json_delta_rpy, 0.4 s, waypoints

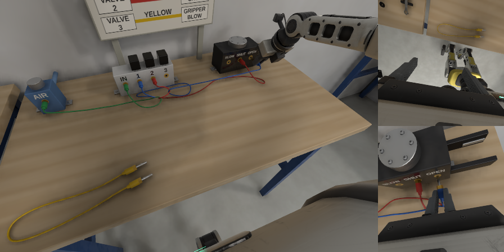R 605 -501 58, 54 0 -84, 0 -100 0, 13. L 199 277 351, 0 0 -100, 0 -100 0, 110. Base. Head -20 52. Camera 111 -26 433, 58 -21 -78, -34 -94 0

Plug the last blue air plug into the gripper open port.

{"right": {"position": {"x": 19.6, "y": -0.6, "z": 0.0}, "grip": 0.00}, "left": {"position": {"x": 0.3, "y": 0.5, "z": 0.2}}, "head": {"pan": -0.6, "tilt": 0.0}}
